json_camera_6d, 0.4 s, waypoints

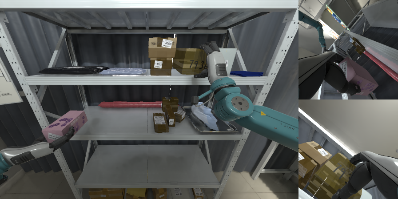R 206 -159 407, -8 -47 88, 1 -88 -47, 95, tips 17 -15 122, 21 95 125, 4 95 126. L -364 130 410, 1 -45 89, -100 0 1, 69, tips 16 -6 125, 21 -89 126, 4 -90 125. Base. Head 0 22. Camera 424, 0 -93 -37
{"right": {"position": [0.206, -0.159, 0.407], "rotation": [-0.997, 0.030, -0.070, 0.006, -0.884, -0.468], "gripper": 0.095, "thumb": [0.017, -0.015, 0.122], "index": [0.021, 0.095, 0.125], "middle": [0.004, 0.095, 0.126]}, "left": {"position": [-0.364, 0.130, 0.410], "rotation": [0.002, 0.892, 0.452, -1.000, -0.002, 0.008], "gripper": 0.069, "thumb": [0.016, -0.006, 0.125], "index": [0.021, -0.089, 0.126], "middle": [0.004, -0.090, 0.125]}, "base": [0.000, 0.000, 0.000], "head": [0.002, 0.379]}

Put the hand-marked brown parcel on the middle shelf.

{"right": {"position": [0.207, -0.155, 0.432], "rotation": [-0.997, 0.032, -0.074, -0.001, -0.921, -0.390], "gripper": 0.081, "thumb": [0.013, 0.007, 0.125], "index": [0.020, 0.062, 0.123], "middle": [0.004, 0.075, 0.125]}, "left": {"position": [-0.364, 0.130, 0.408], "rotation": [0.002, 0.891, 0.454, -1.000, -0.002, 0.008], "gripper": 0.054, "thumb": [0.017, -0.035, 0.121], "index": [0.021, -0.069, 0.125], "middle": [0.004, -0.081, 0.124]}, "base": [0.000, 0.000, 0.000], "head": [0.001, 0.380]}
